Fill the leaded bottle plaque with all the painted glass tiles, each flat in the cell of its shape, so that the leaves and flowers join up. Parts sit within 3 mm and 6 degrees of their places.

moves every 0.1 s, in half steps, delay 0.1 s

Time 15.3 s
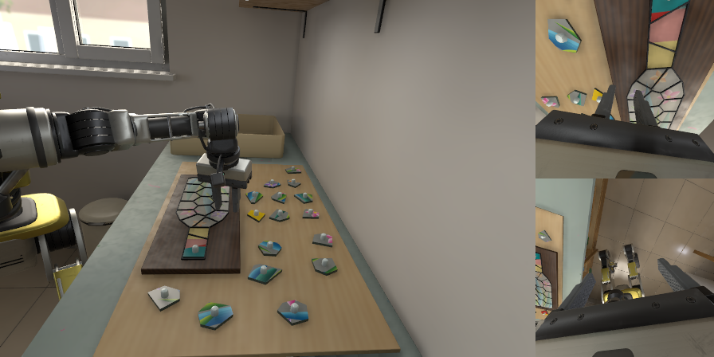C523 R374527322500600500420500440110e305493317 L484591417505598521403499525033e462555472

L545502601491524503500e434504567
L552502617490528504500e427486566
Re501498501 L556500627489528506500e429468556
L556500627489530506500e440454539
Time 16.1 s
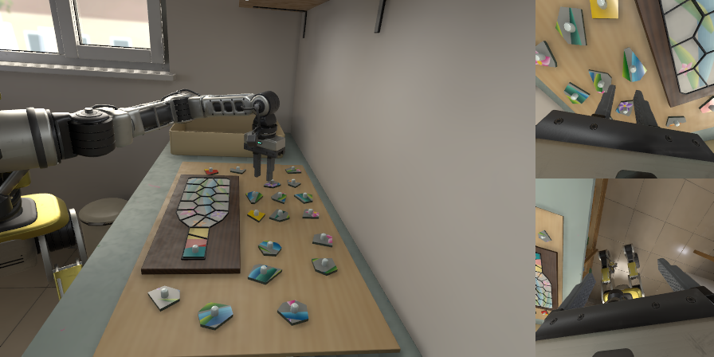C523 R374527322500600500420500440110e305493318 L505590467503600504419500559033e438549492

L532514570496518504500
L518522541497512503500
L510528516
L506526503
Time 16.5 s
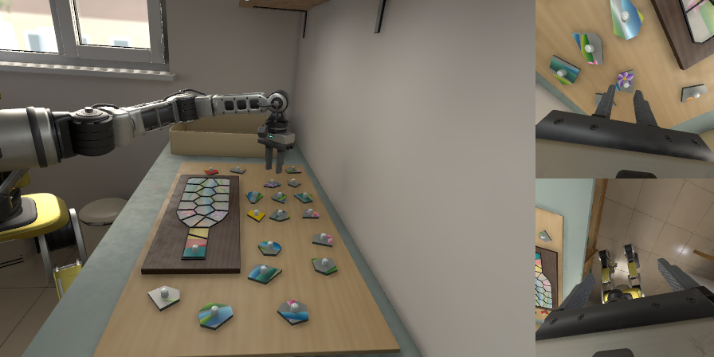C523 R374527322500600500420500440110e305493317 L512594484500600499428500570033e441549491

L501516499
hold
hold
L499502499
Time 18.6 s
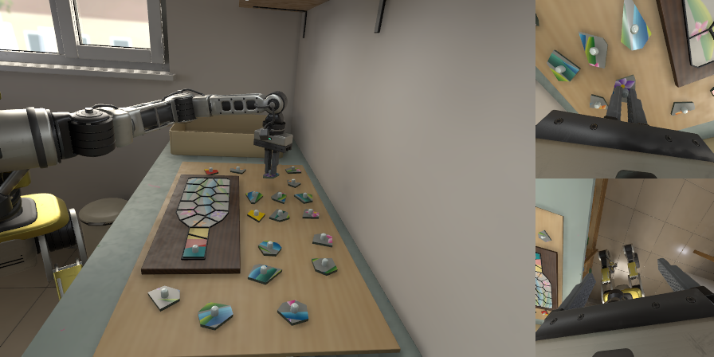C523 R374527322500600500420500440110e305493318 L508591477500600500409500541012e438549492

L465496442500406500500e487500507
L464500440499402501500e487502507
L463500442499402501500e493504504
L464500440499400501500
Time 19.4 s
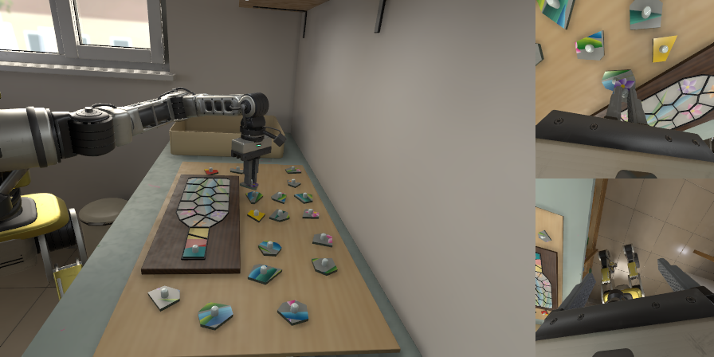C523 R374527322500600500420500440110e305493317 L493591451500600501447501415012e436548494

L464500440499400501500e507496496
L463498442500400500500e511500494
L464498440500400500500
L465500442500400500500
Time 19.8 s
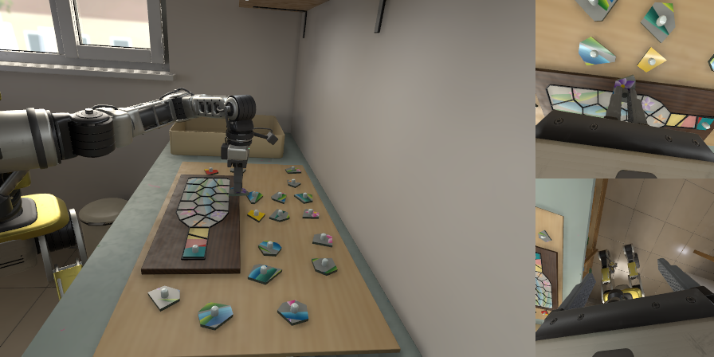C523 R374527322500600500420500440110e305493318 L485591438500600500517500401012e438547492

L465502442500402500500
L467500446499408501500e524500485
L469500452499418501500e526504483
L479506464500440500500e520500486
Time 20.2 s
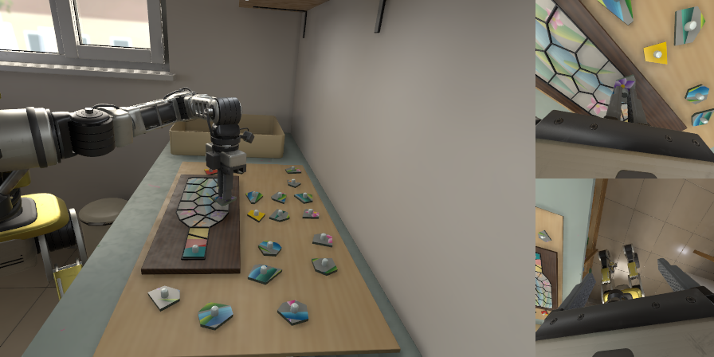C523 R374527322500600500420500440110e305493318 L479591428500600500570500428012e442546490

L486510477500462500500e511498492
L493512490500480500500e503502500
L499512499
hold
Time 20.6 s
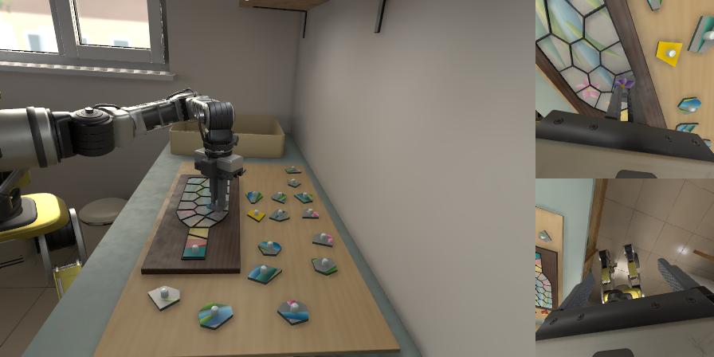C523 R374527322500600500420500440110e305493317 L476593424500600500585500448012e445547488

L500502500
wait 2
L499512499
L497524497
L497526500
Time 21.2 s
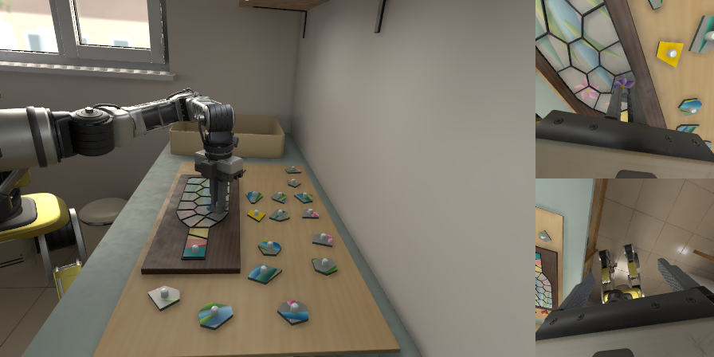C523 R374527322500600500420500440110e305493317 L476595424500600500585500448012e445547488

L500518500
L500510500
L500506500499500501511
hold
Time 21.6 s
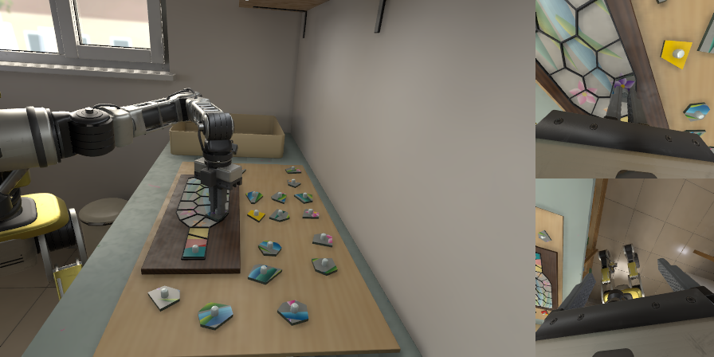C523 R374527322500600500420500440110e305493317 L476599423500600500585500448012e444546488

hold
hold
L500498500
L500488500
L504474501500502500500
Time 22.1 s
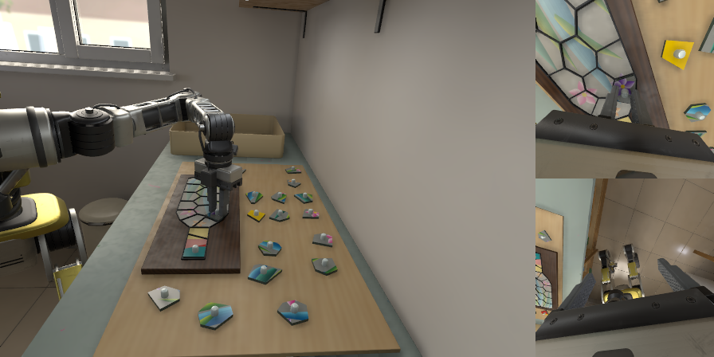C523 R374527322500600500420500440110e305493317 L476599424499600500585500448023e444546488

L520468506500512500500
L542470512500526500511
L583476525500550500500
L614484534501568499500e531514478
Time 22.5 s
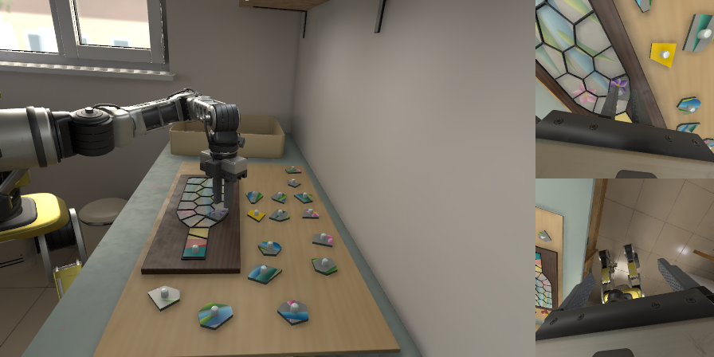C523 R374527322500600500420500440110e305493317 L480593425499600500580500440033e446546488

L599502530501560499500
L563518519500540497500
L530524510500520497500
L508524503
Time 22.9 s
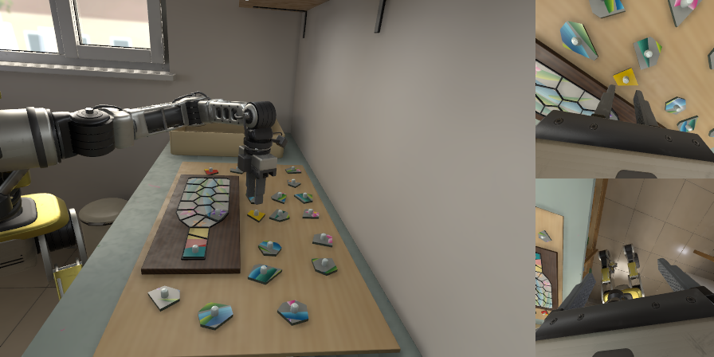C523 R374527322500600500420500440110e305493318 L500593431500600500548500412034e451548483

L500514500500500500500
hold
hold
hold
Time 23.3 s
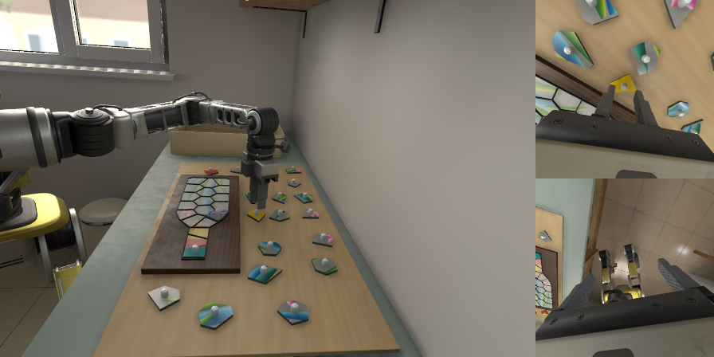C523 R374527322500600500420500440110e305493318 L501596431500600500547500412034e451548483

L500516500
L499528501
L499530501
L500522500
L500514500
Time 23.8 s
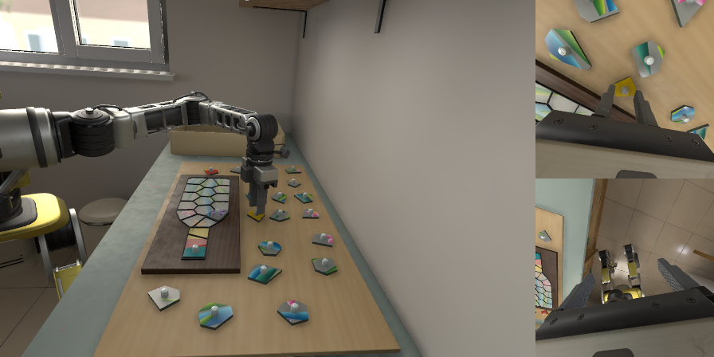C523 R374527322500600500420500440110e305493318 L500601431500600500547500412034e451548484

L500508500500500500467
L500504500
hold
hold
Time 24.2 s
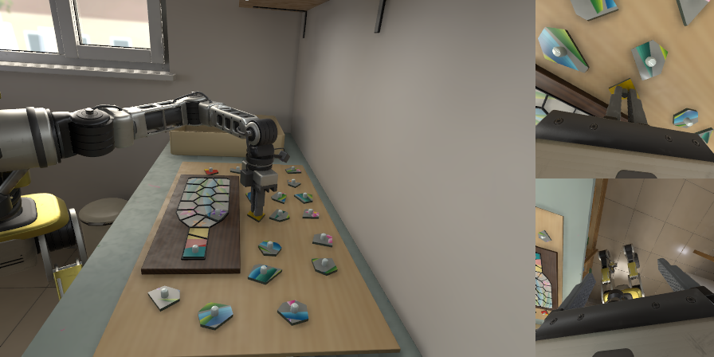C523 R374527322500600500420500440110e305493318 L500602431500600500547500412012e451548484

L500498500
L500482500
L499466499
L489456491500496500500
L476458478500490500500
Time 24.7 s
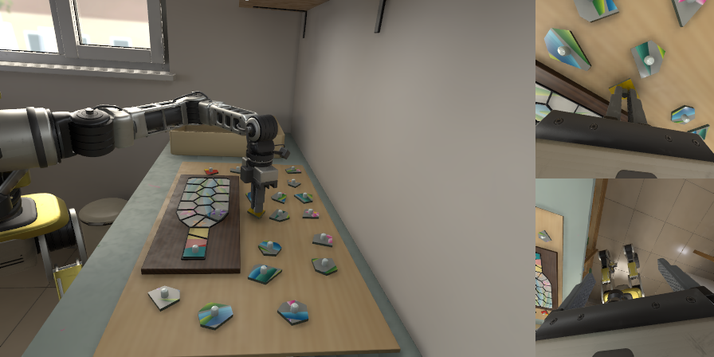C523 R374527322500600500420500440110e305493318 L500598431500600500548500412012e451547484

L452464460500480500500
L431474441500470500500
L417486430500464500500
L410498425499462501500e526512475
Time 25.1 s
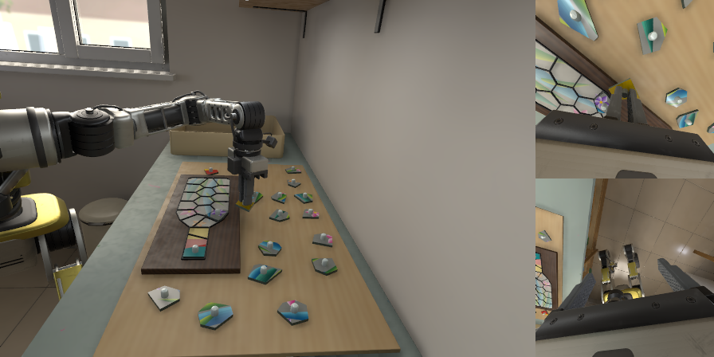C523 R374527322500600500420500440110e305493318 L489591421501600500562499422012e453548482

L413500428500464503500
L422500434500468503500
L441508451499476501500
L465512470500484500500
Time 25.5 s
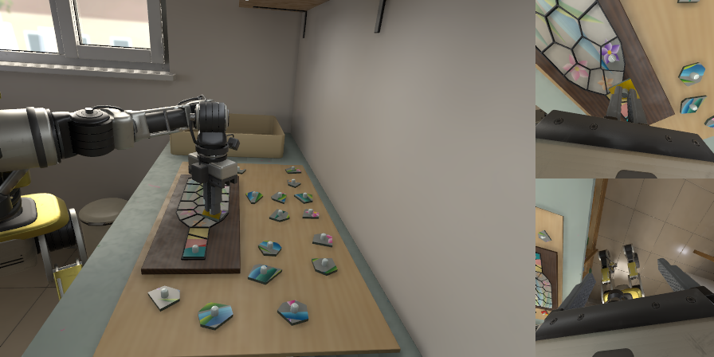C523 R374527322500600500420500440110e305493318 L473591408500600500578500437012e458550477

L485514487
L496512496
hold
hold
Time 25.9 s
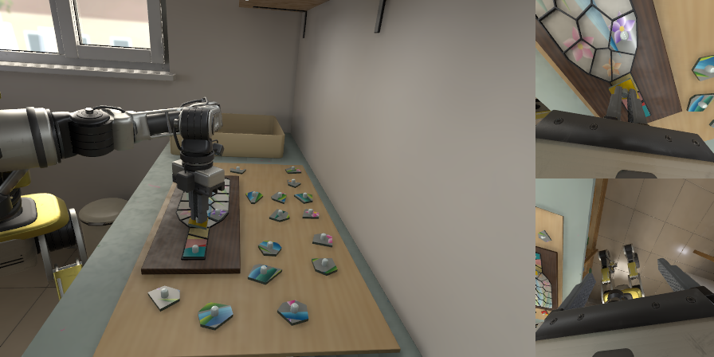C523 R374527322500600500420500440110e305493318 L468593404500600500582500443012e460550474

hold
L501514499
L503528500499498501500
L501526501
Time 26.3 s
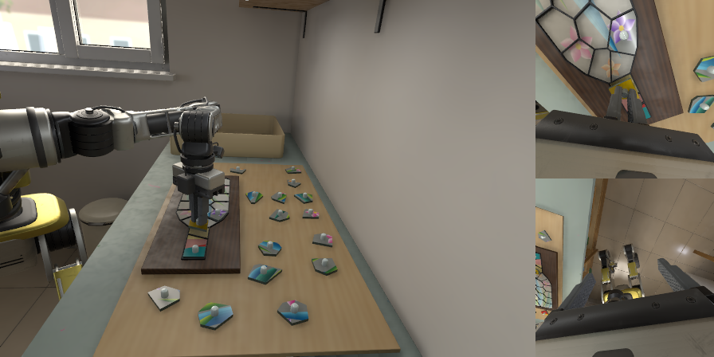C523 R374527322500600500420500440110e305493318 L468596404500600500582500443012e460550474

L500518500
L500512500
L500506500
hold
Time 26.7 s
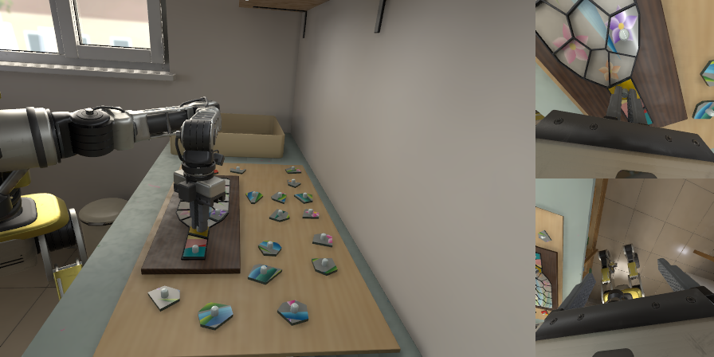C523 R374527322500600500420500440110e305493318 L468599404499600499583500444012e459550475

hold
L500502500500500500511
hold
hold
hold
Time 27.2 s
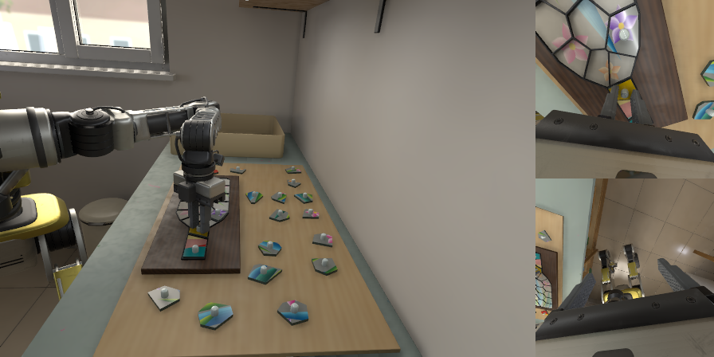C523 R374527322500600500420500440110e305493318 L468599404499600499583500444023e459550475

L500494500
L501480501
L509470497
L520468495500496500500
L544472491497492503511
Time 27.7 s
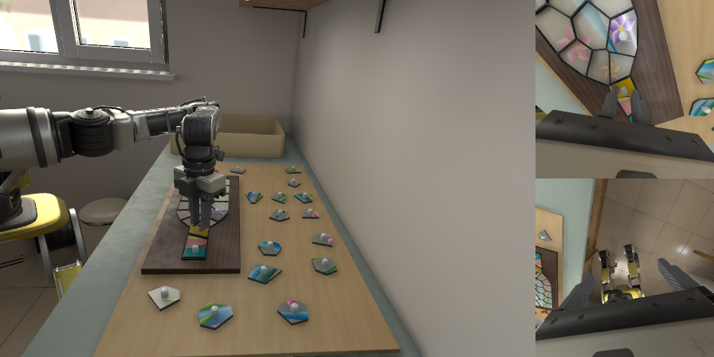C523 R374527322500600500420500440110e305493318 L470595403500600499583500444023e460550474

L572478485494486503500
L596486479493482504500
L609494475493480504500
L611500476491480503500
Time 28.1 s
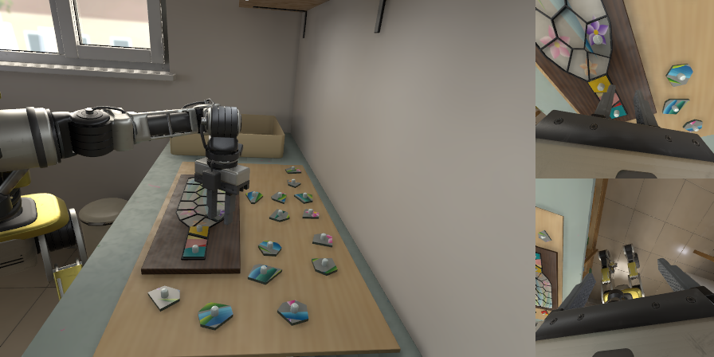C523 R374527322500600500420500440110e305493318 L486591400497600495589501454034e465552468

L605500479491480503500
L585506481493484501500
L557516487494490500500
L533522493499494499500
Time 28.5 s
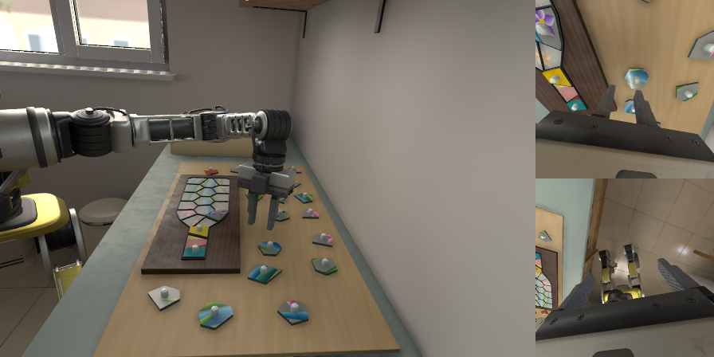C523 R374527322500600500420500440110e305493318 L506591396495599489594501465034e470554460

L514524497
L501520499
hold
hold
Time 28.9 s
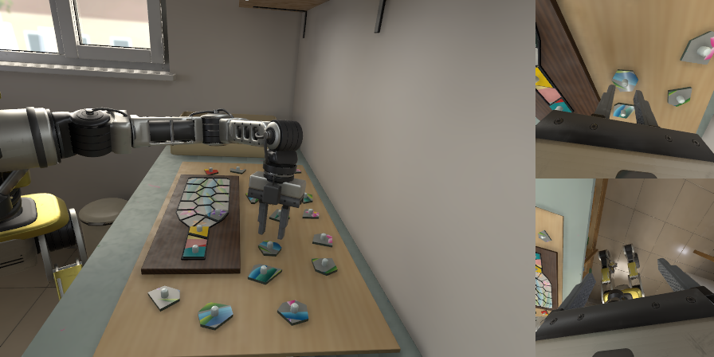C523 R374527322500600500420500440110e305493318 L509596395496599489594500467034e470555459

hold
L500514500
L501528501
L500530500
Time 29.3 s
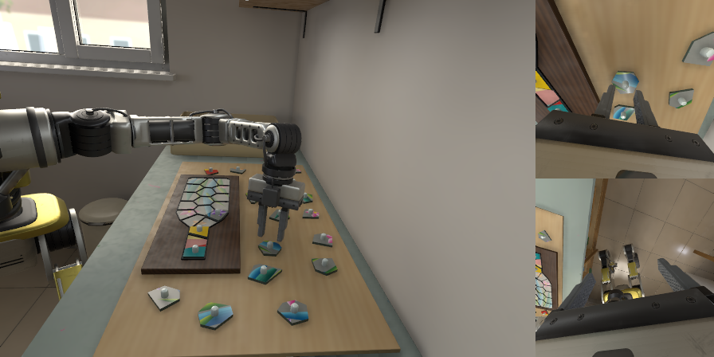C523 R374527322500600500420500440110e305493318 L509598395496599489594500467034e470555459

L500522500
L499514501
L500508500499500499467
L500504500
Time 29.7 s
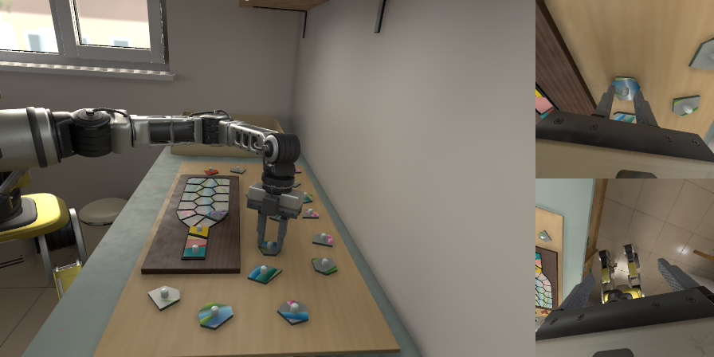C523 R374527322500600500420500440110e305493318 L509602396496599488594500467034e469555460

hold
hold
L500498500
L500482500
L499464501
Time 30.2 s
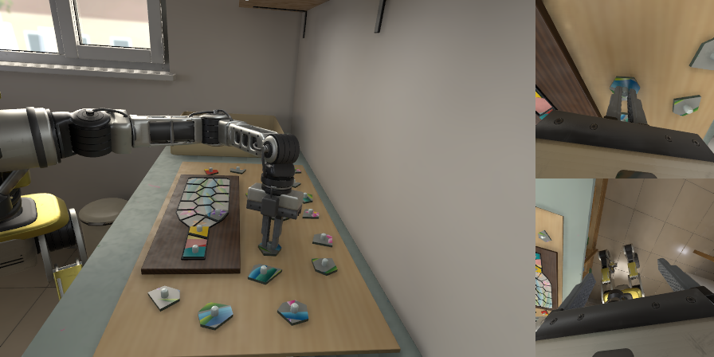C523 R374527322500600500420500440110e305493318 L509602396496599488594500467012e469555460

L489456511500506500500
L476456527501514501500
L451464553501528501500
L428474575499540501500
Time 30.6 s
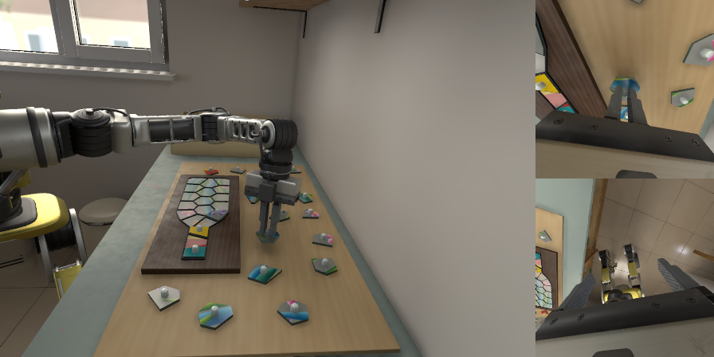C523 R374527322500600500420500440110e305493318 L506594398496599489593500462012e468554463

L411488592499548501500e429474597
L404496599500554500500e414478595
L400500603501556501500e401482591
L400502603500556503500e391484581
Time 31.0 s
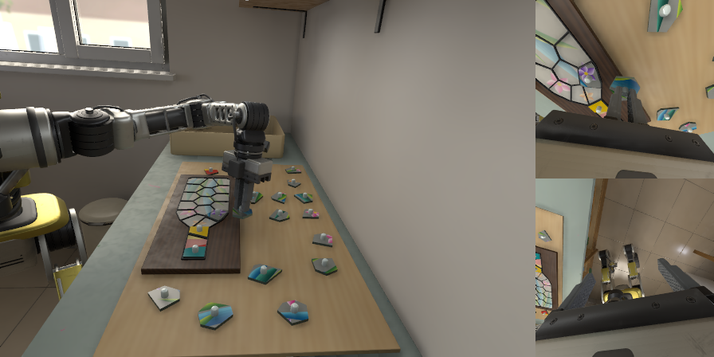C523 R374528322500600500420500440110e305493318 L486590419493599491571499430012e448547486

L407502596500552503500e389494569
L417502587501546501500
L438506563501536501500
L461510538499522501500
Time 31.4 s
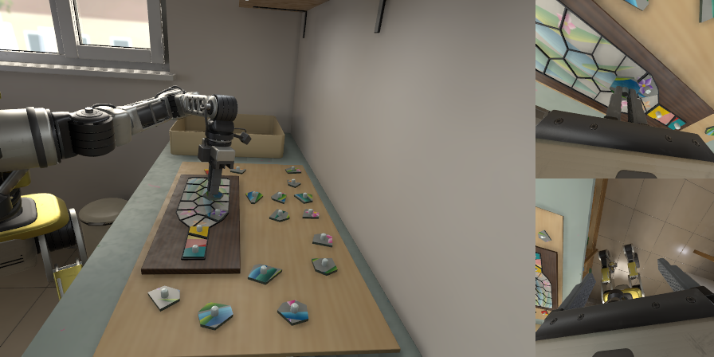C523 R374527322500600500420500440110e305493318 L467591439489599495542500409012e426546497

L483514517500510503500
L496512507
hold
hold
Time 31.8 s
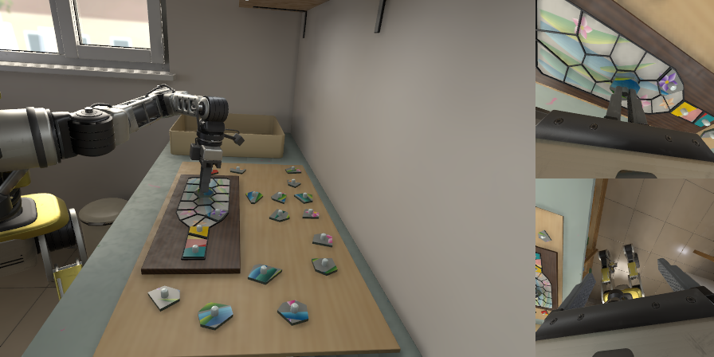C523 R374527322500600500420500440110e305493318 L464593442488599495536500407012e423546498

hold
L500514500
L499528499
L499526499
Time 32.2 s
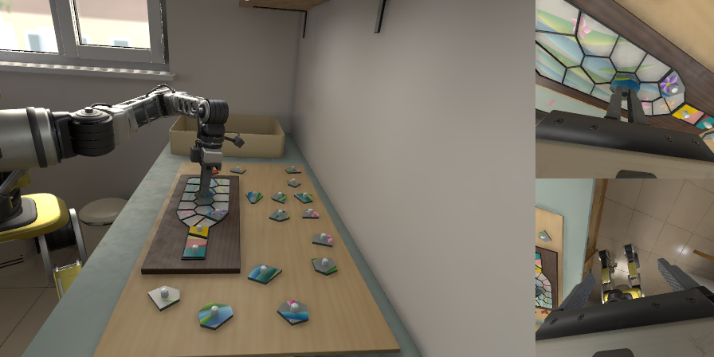C523 R374527322500600500420500440110e305493318 L463596442488599495536500407012e423546498

L500518500e499506501
L500510500e499506501
L500506500500500500511e499502501
Le499500501
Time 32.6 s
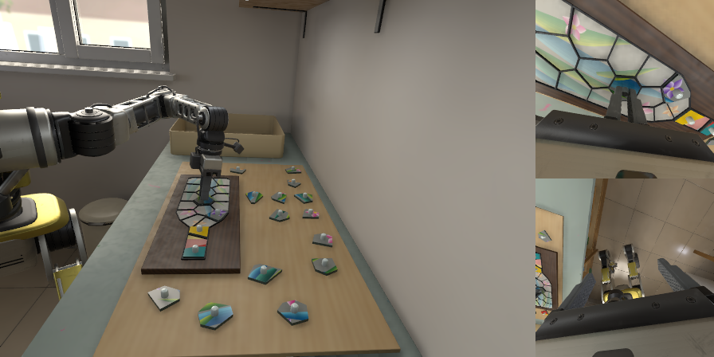C523 R374527322500600500420500440110e305493318 L463599442488599495536500407022e422547499

hold
hold
L500498500
L500486500
L503474497
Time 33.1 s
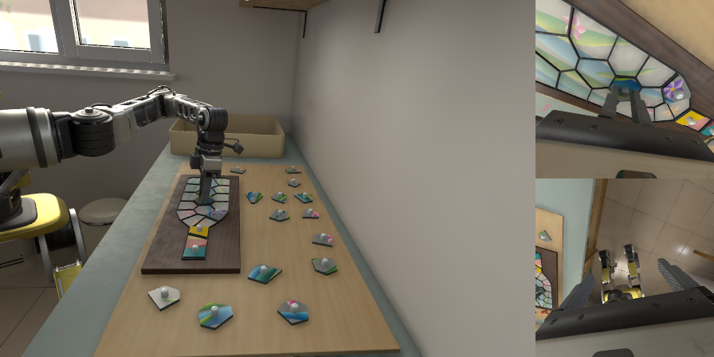C523 R374527322500600500420500440110e305493318 L463599442488599496536500407023e422547499

L513470487499492499500
L527472476500482500511
L554476455500466500500e568496473
L581482435500452500500e597504456
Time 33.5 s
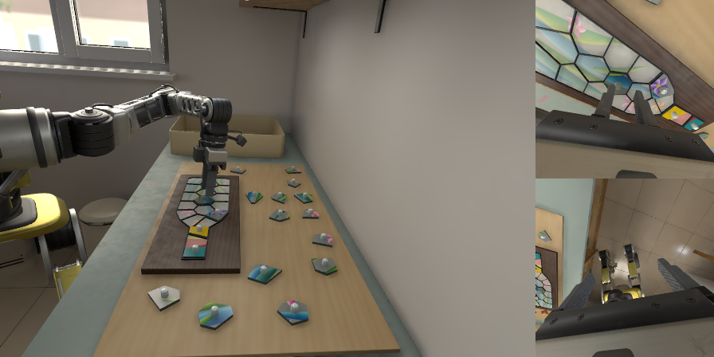C523 R374528322500600500420500440110e305493318 L470592437489599494548500412034e431546496

L597490419500440500500
L607496412500434500500
L610502409500432500500
L613502409501432499500
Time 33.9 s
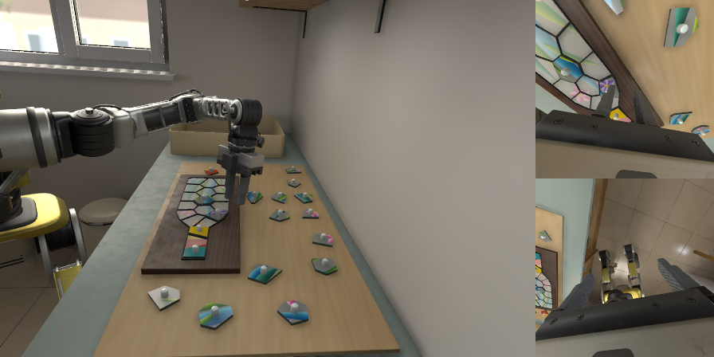C523 R374528322500600500420500440110e305493318 L492590419492599490583501444034e454548481

L611500411500432497500
L611500411500432497500
L611502411500432497500
L610502412501434499500e555518373
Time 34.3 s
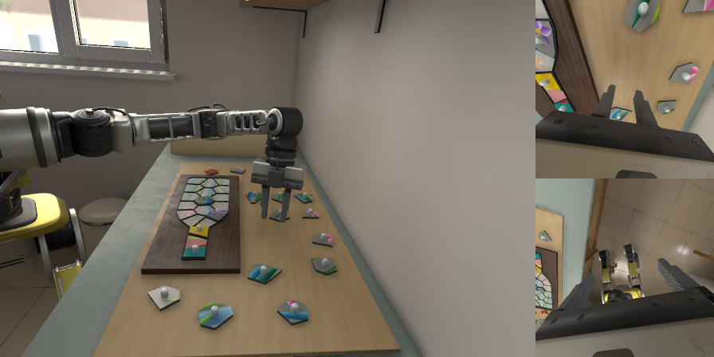C523 R374527322500600500420500440110e305493318 L516591400498599488600501490034e470554458

L604498418500438497500e541502373
L593498426500444497500
L569508447500458497500
L544518468501474496500
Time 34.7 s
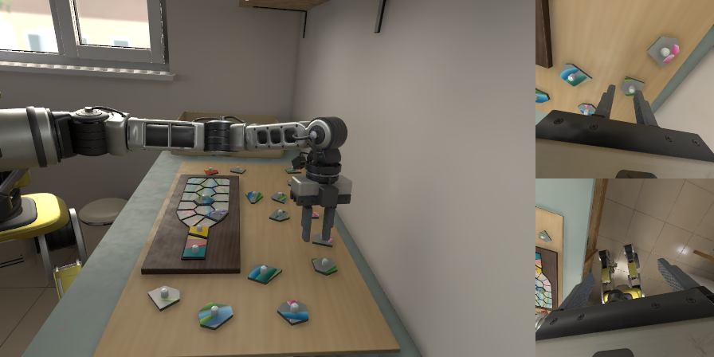C523 R374527322500600500420500440110e305493317 L533591385502599488596502527034e476554437

L524522488501486496500
L510522496
L504516501
hold
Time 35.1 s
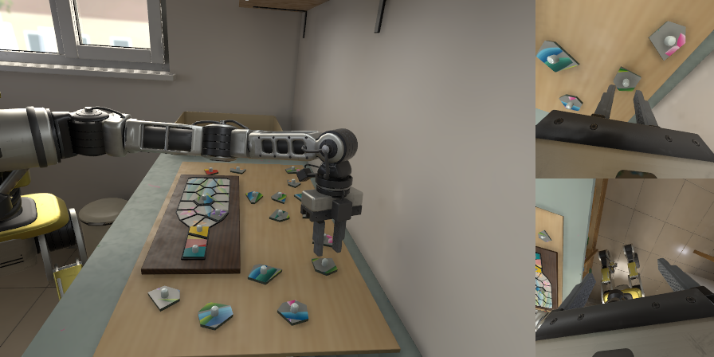C523 R374527322500600500420500440110e305493317 L538596382504599489593500536034e477555429

hold
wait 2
L501514501
L501528501
L501530501
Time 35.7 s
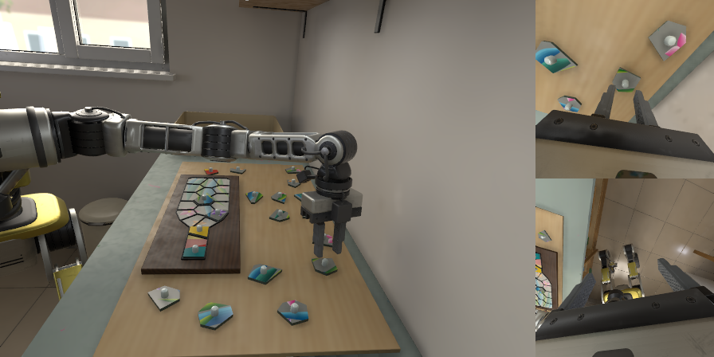C523 R374527322500600500420500440110e305493317 L538598383505599489593500536034e477556429

L500522500
L500514500
L500508500499500501467
hold
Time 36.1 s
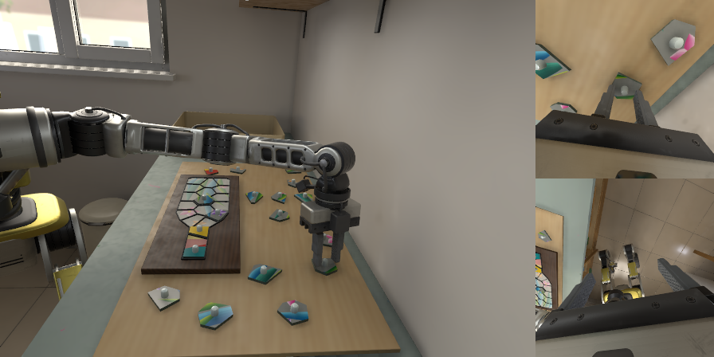C523 R374527322500600500420500440110e305493317 L538602383505599489593500536034e477558430

L499500499500500500500
hold
L500498500
L501482501
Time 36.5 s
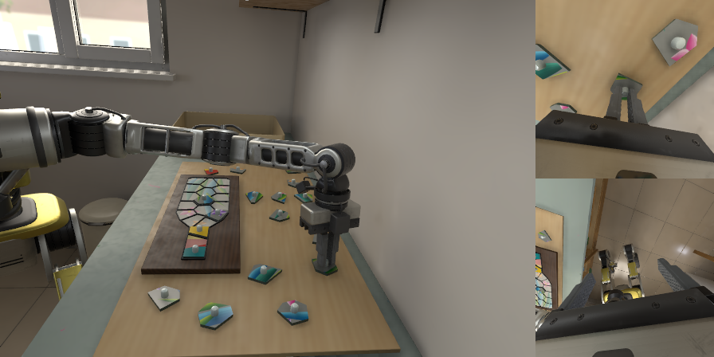C523 R374527322500600500420500440110e305493317 L538602383504599488593500536012e477558430

L499464501500502500500
L489456511500508500500
L476458527500518500500
L453466552500534500500
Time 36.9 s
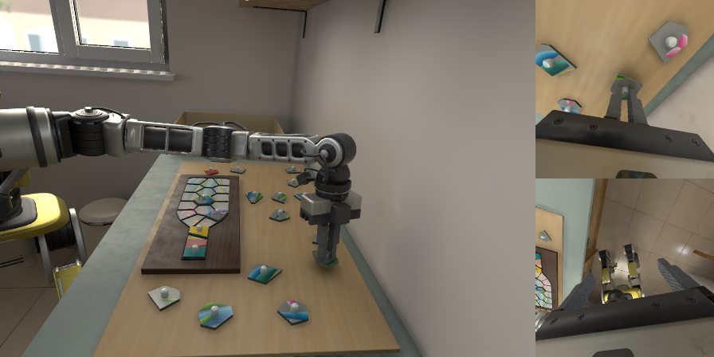C523 R374528322500600500420500440110e305493317 L537595384504599488595500532012e477555434

L431476573500550500500
L415488588501560501500
L407496596500566503500
L404500599500570503500
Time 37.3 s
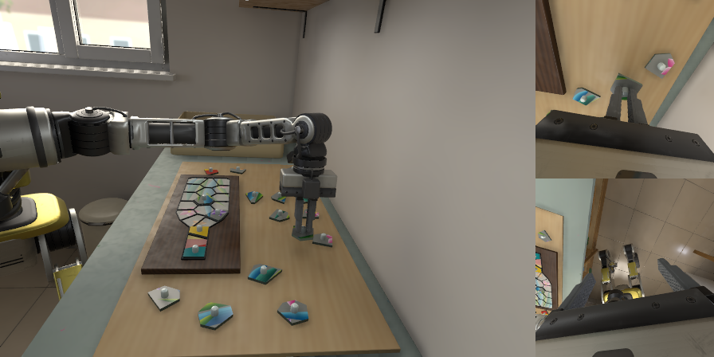C523 R374527322500600500420500440110e305493317 L524591398501599488600499501012e473555452

L403500601500570503500
L403500601501570501500e422472604
L405500601499570501500e414474592
L405500601500570503500e408482584
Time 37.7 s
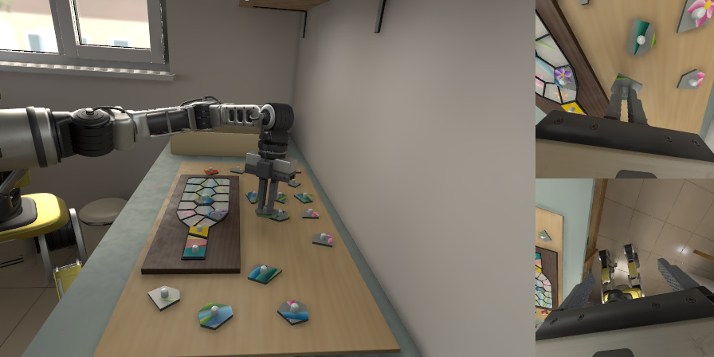C523 R374528322500600500420500440110e305493318 L501591421494599490584499446012e453548482

L405500601501568501500
L411502592500566500500
L421504582500558503500
L443506562500542503500
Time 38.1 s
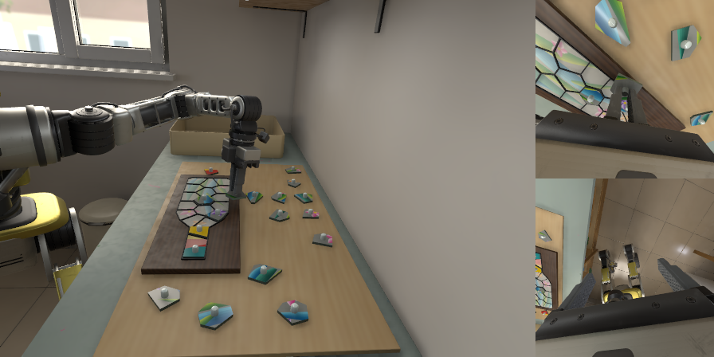C523 R374527322500600500420500440110e305492317 L483591439491599493554499416012e437545493

L466510539500526500500
L484512518500514500500
L496512507e497508500
L500508500
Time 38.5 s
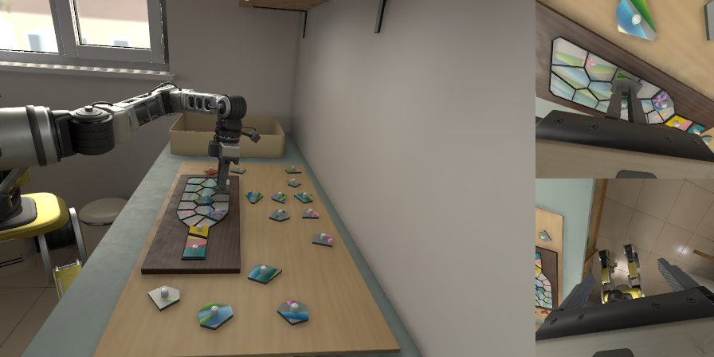C523 R374527322500600500420500440110e305493317 L474593449489599495533499406012e426545497

hold
hold
hold
L499512499
